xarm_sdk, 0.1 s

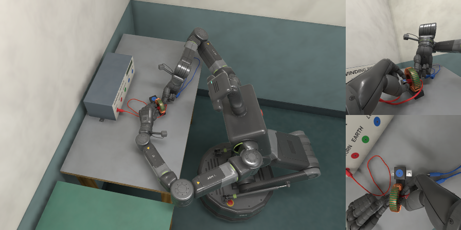R 475 -163 864, 41 73 -55, 13 -64 -76, 0, tips 14 36 124, 16 57 124, 6 45 62, -10 43 56, -22 42 50. L 511 -133 871, -38 -74 -55, -21 65 -73, 6, tips 15 -32 125, 15 -61 126, 6 -44 74, -10 -40 66, -21 -39 59. Base. Camera 501 745 2056, -5 -57 -82, -100 8 1
right.set_servo_cartesian([475.1, -162.7, 863.5, -125.8, -20.9, -15.2])
right.set_gripper_position(0)
right.move_thumb(14.2, 36.2, 123.7)
right.move_index(16.1, 56.5, 124.3)
right.move_middle(6.3, 45.1, 62.4)
right.move_ring(-10.3, 43.1, 55.6)
right.move_little(-21.8, 41.6, 50.4)
left.set_servo_cartesian([510.6, -132.6, 871.4, -127.2, -23.6, 170.0])
left.set_gripper_position(51)
left.move_thumb(15.2, -31.8, 124.7)
left.move_index(15.4, -61.4, 125.6)
left.move_middle(6.3, -43.8, 74.2)
left.move_ring(-9.6, -40.1, 65.7)
left.move_little(-21.2, -39.0, 59.3)
base.move(0.0, 0.0, 0.0)

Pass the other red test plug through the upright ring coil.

right.set_servo_cartesian([475.3, -162.7, 863.5, -125.8, -20.9, -15.2])
right.move_thumb(15.9, 53.4, 117.5)
right.move_index(18.4, 41.5, 118.4)
right.move_middle(6.2, 45.1, 62.3)
right.move_ring(-10.6, 42.5, 56.0)
right.move_little(-21.0, 40.8, 51.1)
left.set_servo_cartesian([505.5, -135.4, 869.4, -125.7, -22.9, 168.9])
left.set_gripper_position(47)
left.move_thumb(15.5, -31.6, 124.6)
left.move_index(15.9, -61.3, 125.9)
left.move_middle(6.2, -43.8, 73.9)
left.move_ring(-9.7, -40.2, 65.6)
left.move_little(-20.9, -39.1, 59.3)
base.move(0.0, 0.1, 0.0)
